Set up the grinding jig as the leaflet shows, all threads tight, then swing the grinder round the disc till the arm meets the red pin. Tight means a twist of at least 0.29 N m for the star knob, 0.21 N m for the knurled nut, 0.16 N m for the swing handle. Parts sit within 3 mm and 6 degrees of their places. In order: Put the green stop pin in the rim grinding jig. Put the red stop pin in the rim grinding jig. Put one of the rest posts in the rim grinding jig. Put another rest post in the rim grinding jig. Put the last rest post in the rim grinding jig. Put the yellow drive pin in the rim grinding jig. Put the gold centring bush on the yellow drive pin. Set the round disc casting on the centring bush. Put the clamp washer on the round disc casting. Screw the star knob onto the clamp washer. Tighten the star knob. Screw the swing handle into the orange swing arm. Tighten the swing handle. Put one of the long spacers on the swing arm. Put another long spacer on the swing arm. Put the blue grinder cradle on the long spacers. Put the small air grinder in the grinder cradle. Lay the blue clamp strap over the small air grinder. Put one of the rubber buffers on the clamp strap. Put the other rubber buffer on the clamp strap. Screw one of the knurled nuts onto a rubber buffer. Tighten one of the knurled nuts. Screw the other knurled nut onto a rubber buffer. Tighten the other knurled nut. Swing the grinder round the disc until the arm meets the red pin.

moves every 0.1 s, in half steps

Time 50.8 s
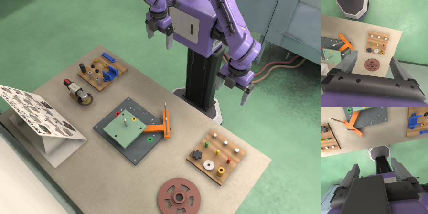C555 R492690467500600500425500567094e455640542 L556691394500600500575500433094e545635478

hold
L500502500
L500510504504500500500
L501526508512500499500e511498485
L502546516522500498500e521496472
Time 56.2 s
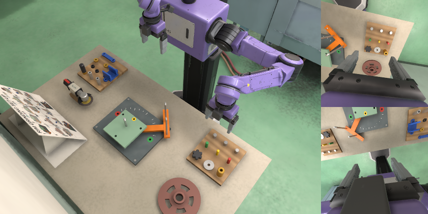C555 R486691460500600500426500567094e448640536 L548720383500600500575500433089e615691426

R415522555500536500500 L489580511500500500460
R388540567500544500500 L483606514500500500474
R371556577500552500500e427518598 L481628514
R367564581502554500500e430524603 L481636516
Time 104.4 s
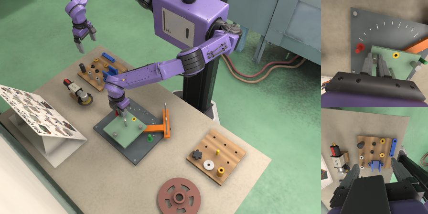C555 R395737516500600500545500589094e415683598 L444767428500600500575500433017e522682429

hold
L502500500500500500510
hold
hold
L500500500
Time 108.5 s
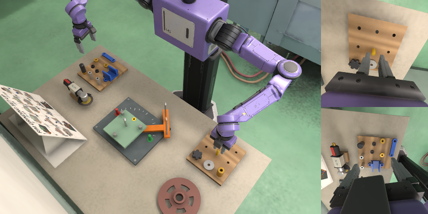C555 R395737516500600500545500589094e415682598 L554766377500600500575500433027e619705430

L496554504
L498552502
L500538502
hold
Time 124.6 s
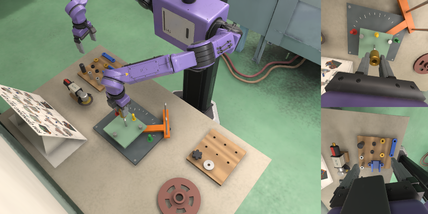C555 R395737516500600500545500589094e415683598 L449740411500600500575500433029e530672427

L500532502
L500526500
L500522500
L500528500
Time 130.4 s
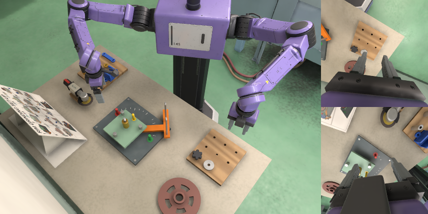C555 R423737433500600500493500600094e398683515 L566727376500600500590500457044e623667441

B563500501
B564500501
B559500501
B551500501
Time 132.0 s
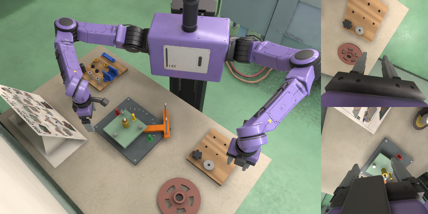C555 R418737400500600500492500600094e392682480 L560727344500600500590500457044e616667406

hold
R521496484500506496470 L482510502498504500540
R545494469501510490500 L464522505494508503540
R577502444500518484500 L441550510492514505532
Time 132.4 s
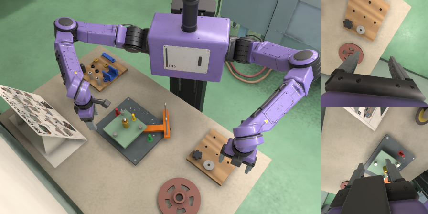C555 R420737398502600500495500600064e393680478 L558729344499600499589500455085e615668405

R599514426500524478500 L427576509491518507500
R618528410497530474500 L417602510491522507500e475536468
R627534403497532472500 L413614511489522507500e470544465
R631538401495532472500 L411620515489522507500e464550461
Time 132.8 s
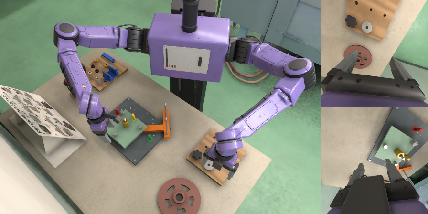C555 R441741383516599499512499599064e398675462 L543746346495600494583500444094e611672400

R631538401493532471500 L413622515489520509500e460550464
R631540403491532471500 L419620514489520509500e458552466
R631542401491532471500 L429614513491518509500e459552470
R629544401489532473500 L445596509493514507500e463546475
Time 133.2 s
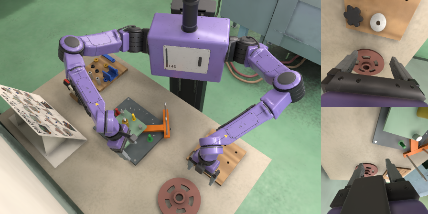C555 R462748366530595491530499595064e405677445 L530766348490599489576500435094e604681394

R629546399487532473500 L462574506e474538482
R627546401485534473500 L480548502496504502500
R627546401485534473500 L490528503498502502500
R625548401485532473500 L496514502
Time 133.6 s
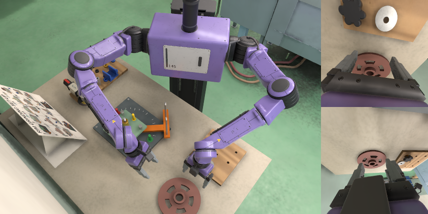C555 R481755351539590480545500589064e416684431 L526774349489599488575500433094e600686392

R623550402484532475500
R619554404484530477500
R612552409482530480500
R591548425484524481500
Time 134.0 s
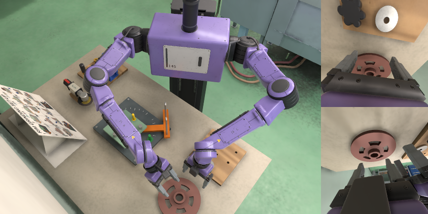C555 R503765333546581464561499579064e430694419 L526775349488599488574501433094e600686392

R569540443487520485500
R541530464
R520522480
R507512491496504498500
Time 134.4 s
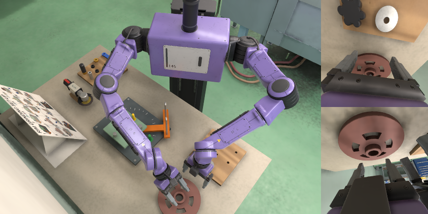C555 R510770327548577458566499575064e438700415 L526775349488599488574501433094e600686392

hold
hold
hold
hold
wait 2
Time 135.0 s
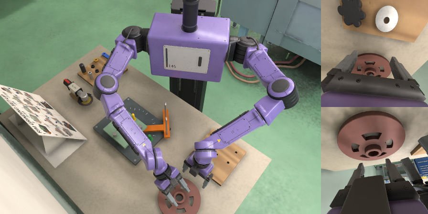C555 R511771327548577457567500574064e438700415 L526775349488599488574501433094e600686392

R500516500500506500500 L499518492500508500500
R500534502500512500500 L500534484500514500500
R500550502502512500500 L496550480
R500552500 L494550482500508500500
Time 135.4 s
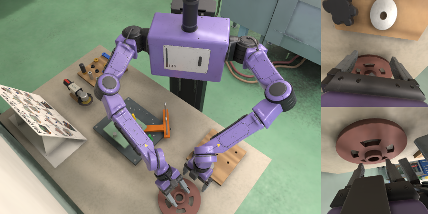C555 R511776327545577454571500570064e439701415 L526780346487599489570501429094e599690391

R500536500 L495536488
L495518494
hold
R500500502
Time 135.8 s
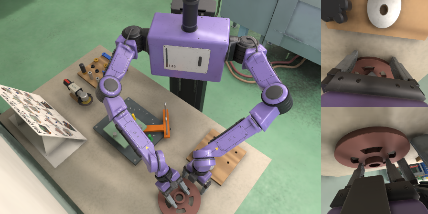C555 R511779327545577454571500570064e440704414 L525784345487599489570501428094e596692390

hold
R500502500500500500460
R500500500500500500460 L498500498
R500500500500500500460 L496500496
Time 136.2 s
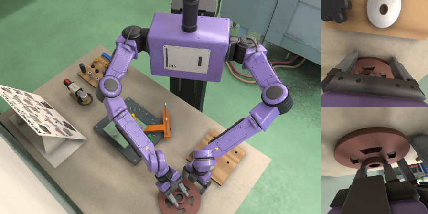C555 R511779327545577455571500570048e440704414 L525784345487599489569501428094e596692390

R498500500498500500490
R498500500498500500490
R500500500500500500490
hold
R500500500500500500500 L498500498498498500500
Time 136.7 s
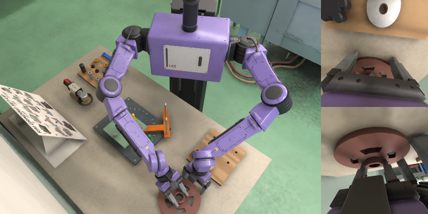C555 R511779327545577454572500570048e441704414 L525784345487599489569501428094e596693390

hold
hold
hold
R502500504 L493500495
R507500507 L491500491
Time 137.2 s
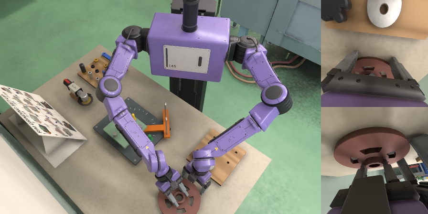C555 R511779327545577454572500570048e440704414 L525784345488599489569501428094e596692390

R509500509 L487500487
R513498513 L484498483
R513494515 L484496483
R515490515 L484494483
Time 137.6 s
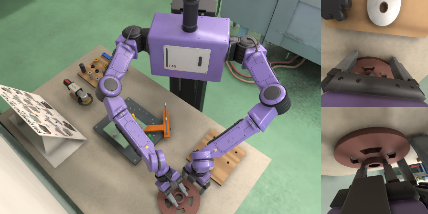C555 R510779327544577453572500569048e440703414 L524784345489599491569501427094e595693390

R517486514 L487490485
R519480514 L487486485
R520472516 L489480487e504498502
R520464516e500474500 L489470487
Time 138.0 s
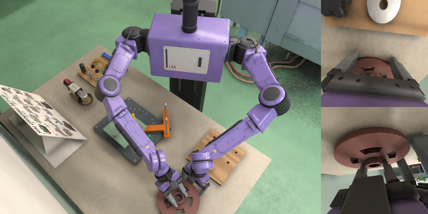C555 R510779326543577452572502569048e440702414 L524783344489599492569501427094e594693390

R520454520 L489458489
R520446520 L491450491
R520440520 L491442491
R520436520 L491438491
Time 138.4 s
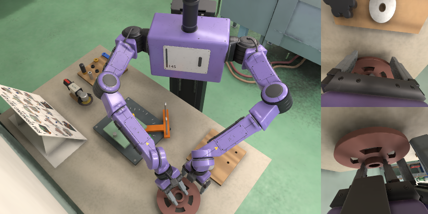C555 R510772327543577452572502569048e440697415 L524777345489599491569501427094e595690390

R522432520504496496500 L491434491e515474509
R522430520 L491434491492494505500
R524430522504494496500 L491432493
R524430522 L493432493492492505500
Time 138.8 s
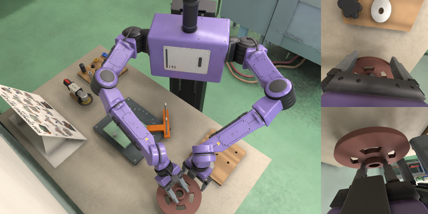C555 R510763327543577453572503570048e439692416 L524768345490599491569501428094e597686392

R526430524503494494500 L495432494
R526430524503492494500 L496432496493492507500
R529432525503492494500 L498434498493490507500e515474511
R531432527504490496500 L498434498493490507500e517474512
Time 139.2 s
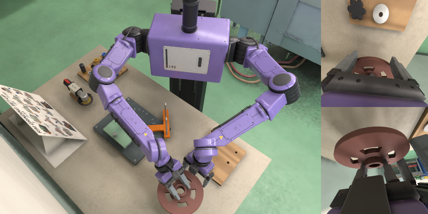C555 R511755327544577454570502571048e437688417 L525760346490599491571501429094e599680393

R535432529504488496500 L502436502492488505500e517474512
R537432531504486496500 L502436502492486505500
R540436534503484494500 L507438505492484505500
R542438536503482494500 L507440509492482505500
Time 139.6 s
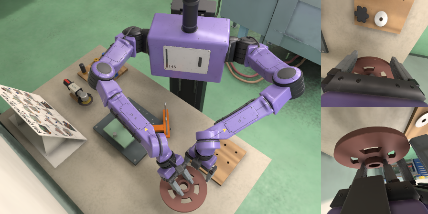C555 R515745329547577457565503576048e437685417 L527751348491599490575500434094e602676395

R548442540505480493500 L511444511492480505500
R552446541504478496500 L515446515493476507500
R557452545504476496500 L518454516493474507500
R559456547504474496500 L522458518492474505500
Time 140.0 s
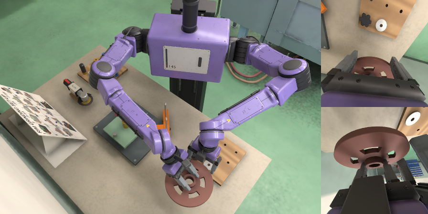C555 R521739332551577462556503583048e438684417 L531744353492599489582501443094e606670399

R559462549506472495500 L522462518492472505500e528478523
R559466549506472495500 L522466518492472505500e530482523
R557470549506472495500 L522472518492470505500
R557474551506472495500 L524476518492472505500
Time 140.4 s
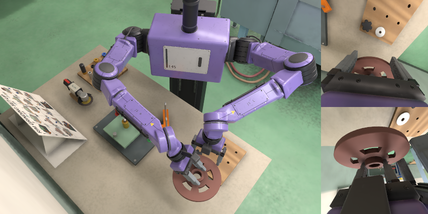C555 R527736336556577469545503589048e441685416 L535741357494599488589500454094e610667403

R557478551506472495500 L524480516492470503500
R555480551506472495500 L524482516492472503500
R553482551506472497500 L523482514492472503500
R551482549506474497500 L523484512490472503500
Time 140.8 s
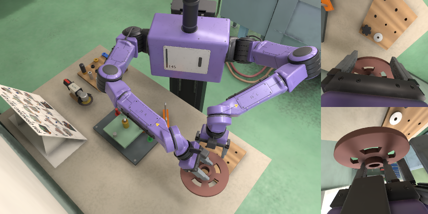C555 R536734341560577479530503595048e445686415 L539740363496599488595500469094e614664407

R547484548506474497500 L521486508490474503500
R542486544506478497500 L518488504490476503500
R534486541506482497500 L514488499492482501500e515498511
R526486536506486497500 L510488495490486501500e511500509
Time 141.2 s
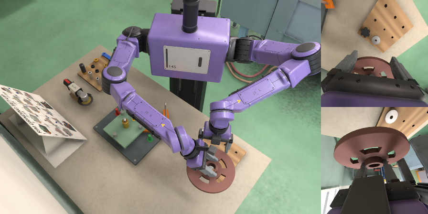C555 R541734344562577485520503598049e449687414 L543739366497599488598501480094e616662410

L505488491e509500505
L503488488
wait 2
R508488525
hold
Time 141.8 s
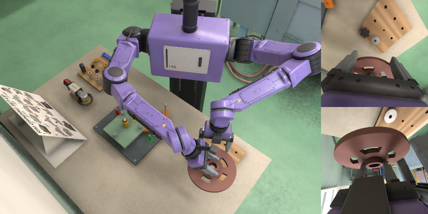C555 R542734344563577486518503598048e450688413 L543739367497599487598500481094e617662410

B498500494
B495500484
B491500471
R503484528 L495486486 B487500459
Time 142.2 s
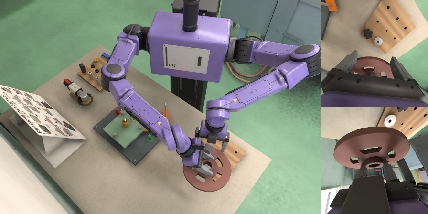C555 R537734345562577484521503598048e448688418 L539740368497599487598501478094e615662408

B484501448
B481501439
R507486527 B478501431
L497488486 B476502425
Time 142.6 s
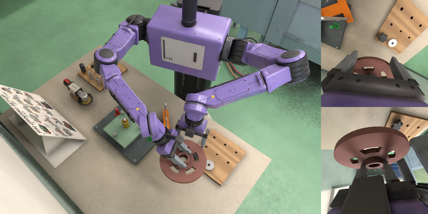C555 R512734354558577473539503592048e439688438 L518739376494599488592500460094e602662402

B474502418
R510486525 B473502415
R512486525506498495500 L493488487 B472502415
B473502414
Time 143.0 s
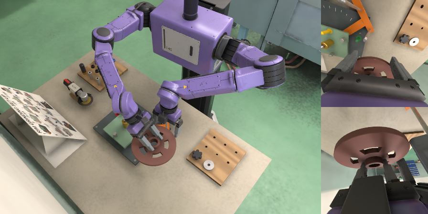C555 R483734371550577460560503580048e432688470 L494739391492599490580500440094e583662397

B473502417
B475502421
B476502427
B479502433
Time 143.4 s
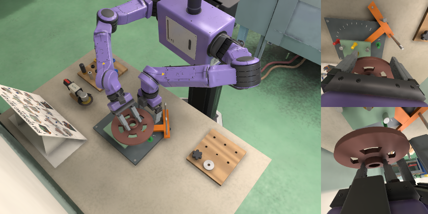C555 R462734393540577450576503565048e433688502 L477739410490599492565500424094e564662396

L492488485 B481501443
R525488512 B485501453
B488501464
B492501475
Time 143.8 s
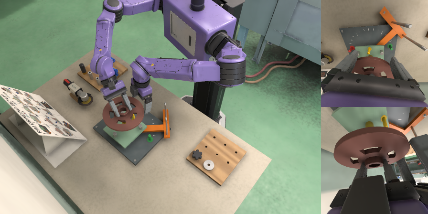C555 R452734408533577445584503555048e437688521 L469739423489599493555500416094e552662398

R525488508503496494500 L490488485 B496500488
R527488507 L490488485
hold
hold
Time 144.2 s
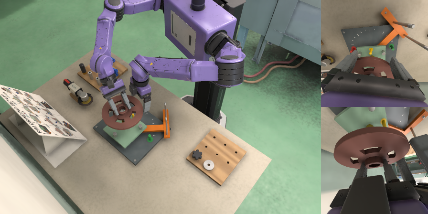C555 R451734409533577445584503554048e438688523 L468739423489599493554500416094e551662399

hold
hold
hold
hold
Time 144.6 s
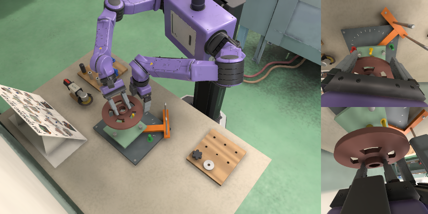C555 R451734409533577445584503554048e438688523 L468739423489599493554500416094e551662399

hold
hold
hold
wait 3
R523498512 L487500489
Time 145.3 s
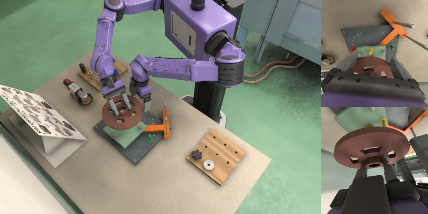C555 R451734408533577445584503554048e438688523 L468739423489599493554500416094e551662399

R523510512 L487512491495494509500
R521524514503496494500 L487524491
R521530514 L487530491
R521532512 L487534489
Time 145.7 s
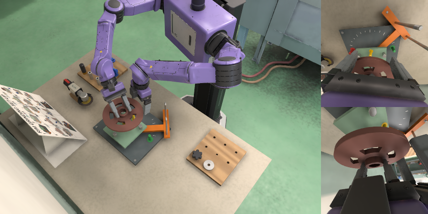C555 R451740409533577445584503555049e438690523 L468745423489599493554501416094e549663398

R523534512 L487534489
R523534512 L489534489e487516493
R523532512 L489534489e487518493
R525530512 L489532489
